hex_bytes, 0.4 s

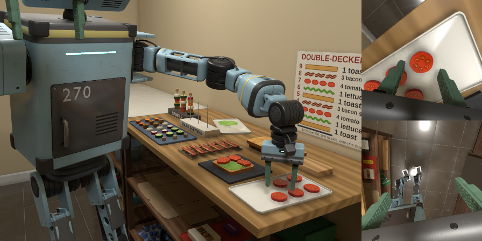R -249 -11 622, 0 100 0, -68 0 -73, 110. L 284 405 825, 0 100 0, -94 0 35, 57. Base. Camera 457, 0 25 97, 100 0 0

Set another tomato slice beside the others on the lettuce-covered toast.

8008008008008008000007F37E89147F980181E7B6800800800
